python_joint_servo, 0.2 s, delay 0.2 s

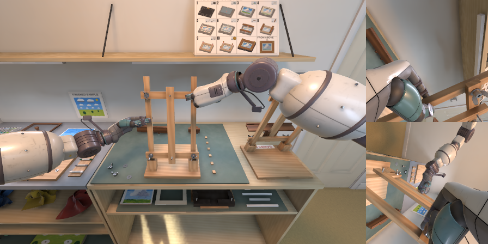R joints 102 50 -61 112 87 -45 -79, 774 -52 1226, 86 28 -42, -36 92 -14, 0, tips 29 54 100, 27 55 152, 9 55 93. L joints 110 61 -105 100 -127 -21 -42, 795 160 1120, 6 -98 20, -96 0 27, 1, tips 22 -44 153, 24 -74 154, 9 -56 78. Torso joints 461. Base. Head 0 30. Camera 216 0 1444, 87 0 -50, 0 -100 0
right.servo_j([1.774, 0.867, -1.069, 1.959, 1.516, -0.784, -1.381])
right.gripper.move(0.000)
right.move_thumb(0.029, 0.054, 0.100)
right.move_index(0.027, 0.055, 0.152)
right.move_middle(0.009, 0.055, 0.093)
left.servo_j([1.925, 1.070, -1.840, 1.752, -2.209, -0.375, -0.726])
left.gripper.move(0.001)
left.move_thumb(0.022, -0.044, 0.153)
left.move_index(0.024, -0.074, 0.154)
left.move_middle(0.009, -0.056, 0.078)
torso.move(0.461)
base.move(0.000, 0.000, 0.000)
head.move(0.001, 0.525)

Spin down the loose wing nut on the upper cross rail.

right.servo_j([1.806, 0.823, -1.066, 1.936, 1.501, -0.810, -1.349])
right.move_thumb(0.029, 0.055, 0.099)
right.move_index(0.026, 0.060, 0.154)
right.move_middle(0.009, 0.054, 0.093)
left.servo_j([1.922, 1.070, -1.835, 1.755, -2.206, -0.374, -0.733])
left.gripper.move(0.000)
left.move_thumb(0.022, -0.065, 0.146)
left.move_index(0.028, -0.050, 0.146)
